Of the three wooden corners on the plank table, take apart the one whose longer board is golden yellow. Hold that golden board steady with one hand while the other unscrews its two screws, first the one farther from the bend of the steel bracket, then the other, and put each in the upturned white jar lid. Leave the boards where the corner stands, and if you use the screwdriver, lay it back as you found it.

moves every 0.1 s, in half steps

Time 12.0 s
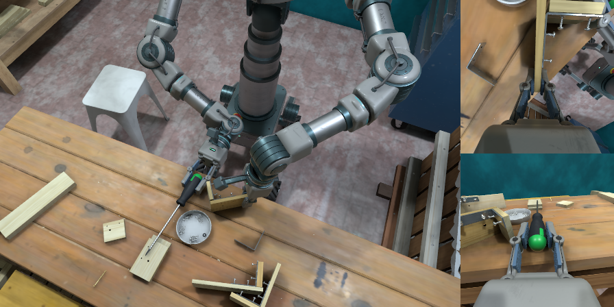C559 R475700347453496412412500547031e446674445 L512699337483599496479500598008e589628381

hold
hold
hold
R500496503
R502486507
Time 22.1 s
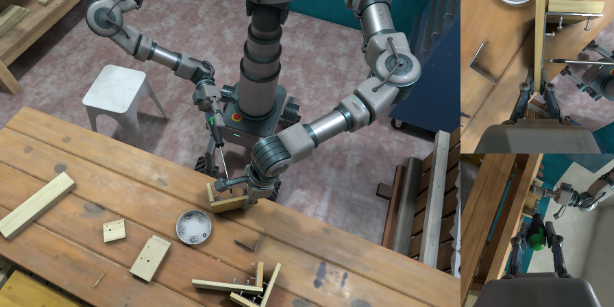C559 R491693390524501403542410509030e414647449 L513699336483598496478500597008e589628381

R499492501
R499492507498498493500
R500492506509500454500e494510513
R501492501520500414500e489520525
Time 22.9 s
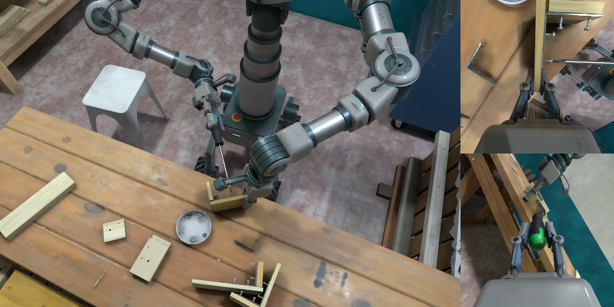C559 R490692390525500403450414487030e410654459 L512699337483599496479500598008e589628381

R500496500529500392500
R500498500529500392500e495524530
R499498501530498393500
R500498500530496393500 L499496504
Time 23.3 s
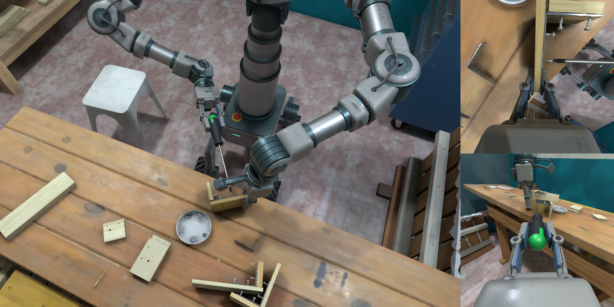C559 R489692390524499403403493476030e409660467 L513699336483599496479500598008e589628381

R501500501530496393500e497518527
R501498501529496392500
R503498500529496392500
R503498500528496393500e503518524
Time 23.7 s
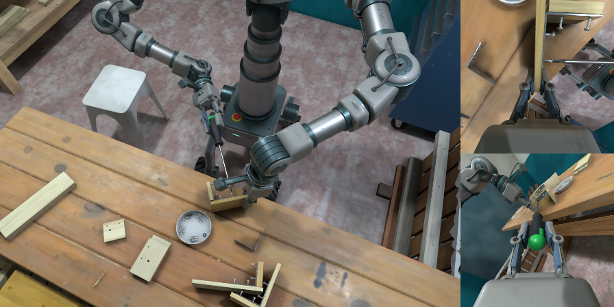C559 R489692390524500403431570483030e409665474 L513699337483599496479500598008e589628381

R503496500528498393500
R503496500527498391500
R504498501527498391500e507520522
R504498501526498392500
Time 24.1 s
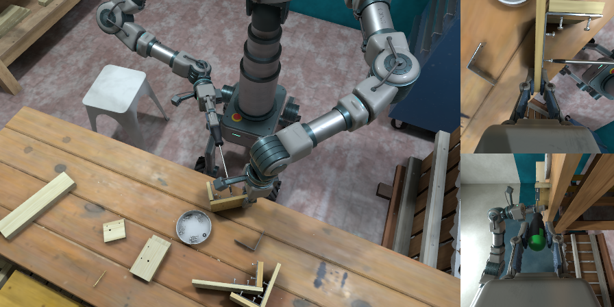C559 R489693390524500403506600501030e410670480 L512699337484599496479500598008e589628381

R503498500526498392500
R503498500526498392500e508520521
R503496500529498392500
R504496501529498392500
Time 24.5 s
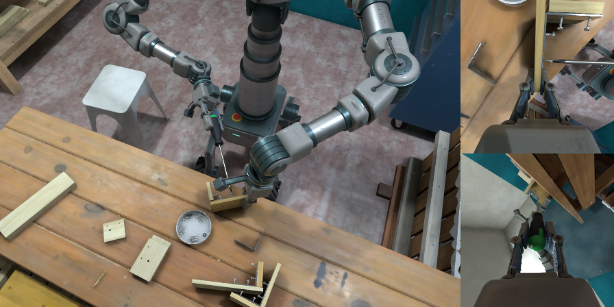C559 R489693390524499403577562519030e412675486 L512699336483599496479500598008e589628381

R504498501529498392500e514522523
R506498502529498392500
R504498501528498393500e517522523
R507498501529498392500
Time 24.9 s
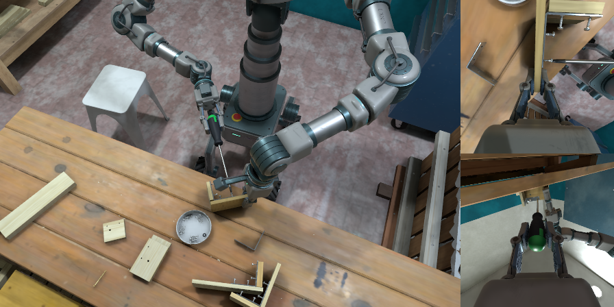C559 R490693390523499403596482523030e416681492 L513699337483599496479500598008e589628381

R506496500529496392500e518520524
R504494501527496391500
R504494501526498392500e524522527
R504494501524498401500
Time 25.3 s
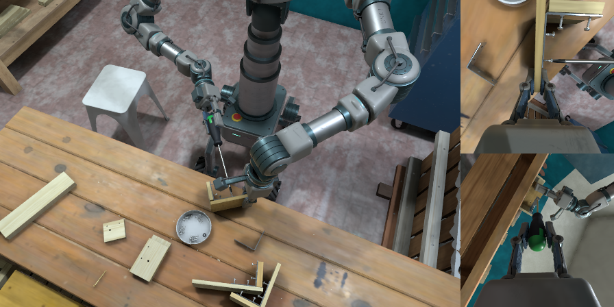C559 R490693391523501403550414511030e421686499 L512699337483599496479500598008e589628381

R504494501515498438500e525522523
R504494501504498477500
hold
hold
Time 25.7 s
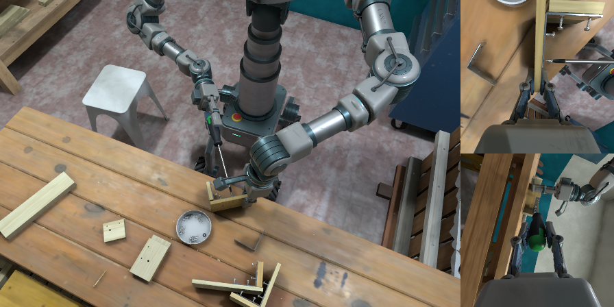C559 R490693391524501403533406507030e424688503 L512699337483599496479500598008e589629381

R505494491
R508494485496498507500e515508492
R506494487486498546500e505500483
R504496493476498588500e482484466
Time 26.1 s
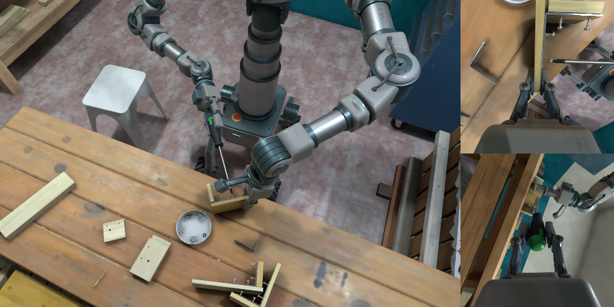C559 R491693389524500403547412511030e425689502 L513699336483599496477500597008e589628381

R502496494472498607500e469474454
R504496493471498611500
R504496493471496611500e473472455
R502496494471496611500e473470455
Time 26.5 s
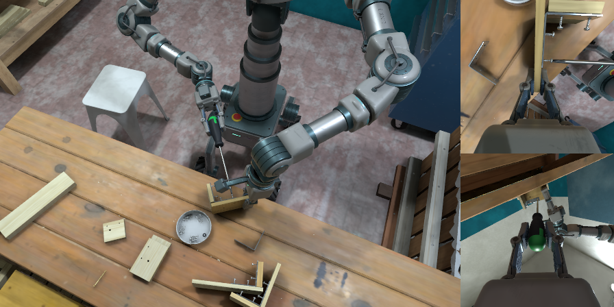C559 R490693389523500403596486523030e419684495 L513699336483598496477500597008e589628381

R502496494471496611500
R501496493471496611500e479470457
R501494493471496611500
R502494494471496611500
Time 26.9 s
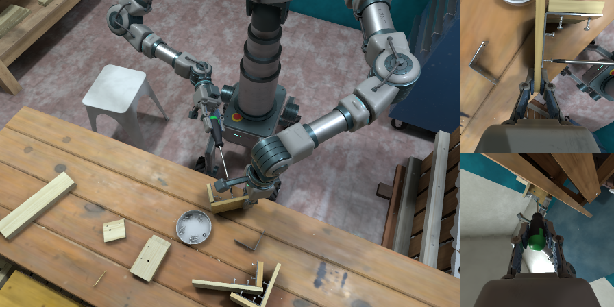C559 R490693389523500403574565518030e414678488 L513699336483598496477500597008e589628381

R502494494471496611500e485470460
R502494494471498611500
R501494493470498612500e489470458
R502492494470498612500
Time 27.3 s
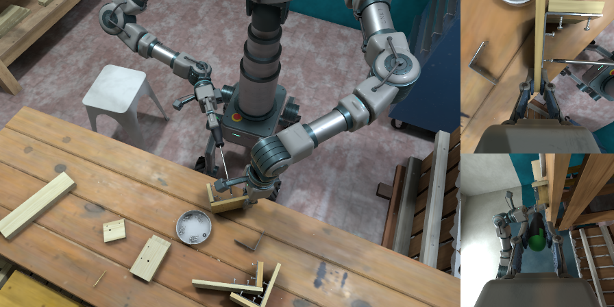C559 R489693389525500403501600500030e411672482 L513699336483598496477500597008e589628381

R501492493471500611500
R504492493470500610500e496474459
R504492493468498611500e496470456
R504490493468498611500e498472460
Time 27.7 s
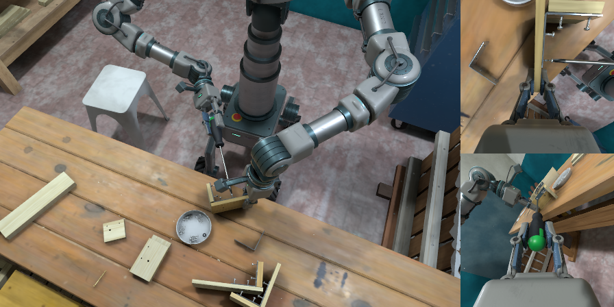C559 R490693389524502403427567483030e409667475 L513699336483598496477500597008e589628381

R504492493467498610500e499474462
R505490494467496610500e502472462
R505490494468496611500e502472462
R507492495468496611500e503472460
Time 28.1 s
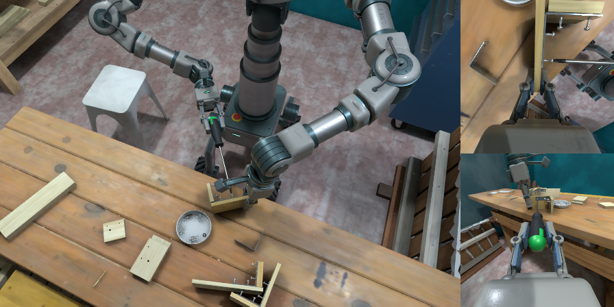C559 R490692390523502403403499477030e409661468 L513699336483598496477500597008e589628381

R507494495468494611500e506470460
R508494494468494611500e507468458
R507496495468496611500e509466457
R505496494471496611500e510466458
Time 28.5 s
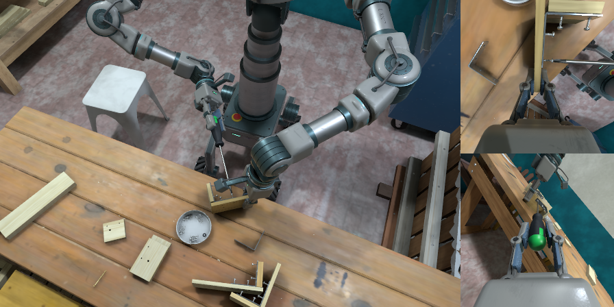C559 R490692390523500403437424485030e410656461 L513699336483598496477500597008e589628381

R504496493471496611500e510464458
R502498494471498611500e514464457
R502496494468498611500
R502496494472498604500
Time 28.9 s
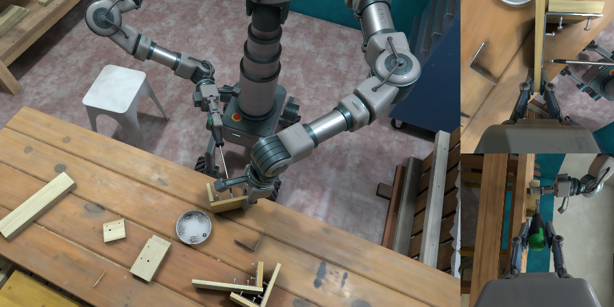C559 R491693390524501403524403505030e413650453 L513699336483598496477500597008e589628381

R501494493480498565500e514476469
R501494493489498525500
hold
hold
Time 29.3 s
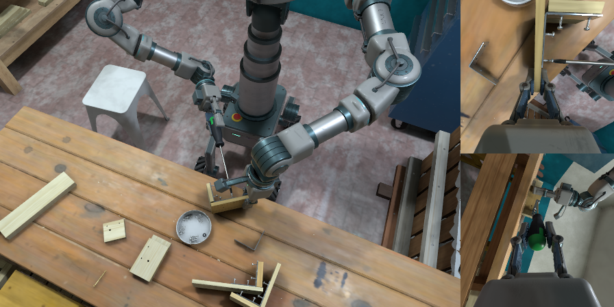C559 R491693390524502403541409509030e414647449 L513699336483598496477500597008e589628381

R499492501
R498492506498498496500
R499492504509500457500e494508513
R500490503519500415500e489518525
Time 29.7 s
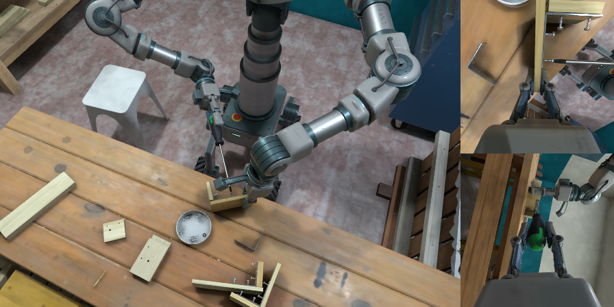C559 R491693391524502403528404505030e413648451 L512699336483598496479500598008e589628381

R497492500522500397500e485526535
R497494500525500394500e487528536
R497494500526500392500
R499494499529502392500
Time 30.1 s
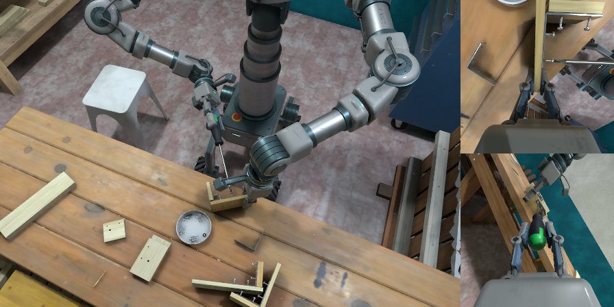C559 R490692391525500403450414487030e410653459 L512699337483599496479500598008e589628381

R500496500529502392500e495526530
R499498501529500392500
R499498499530498393500
R500500500530498393500e496520526
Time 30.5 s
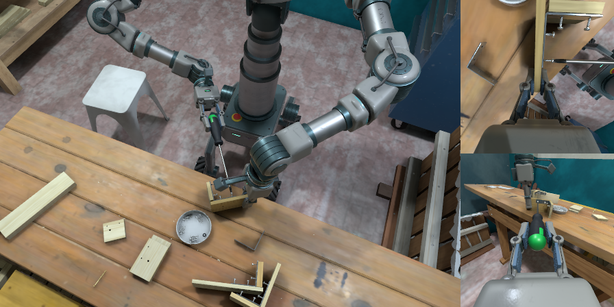C559 R489692391524499403405482476030e408660467 L513699336484599496479500598008e589628381

R501500501530498393500
R503498500529496392500
R503498500529496392500e499518526
R503498500529496392500
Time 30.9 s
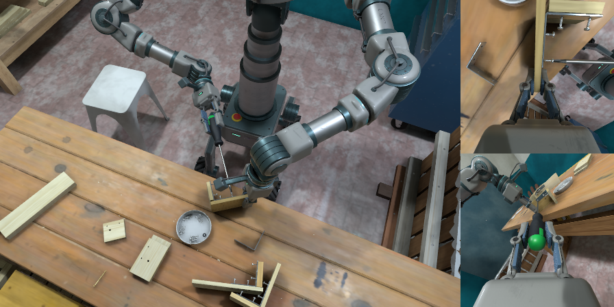C559 R489692390524500403424562481030e409665474 L513699337483599496479500598008e589628381

R503496500528496393500
R503496500526498392500e504518522
R504498501527498391500
R504498501527498391500
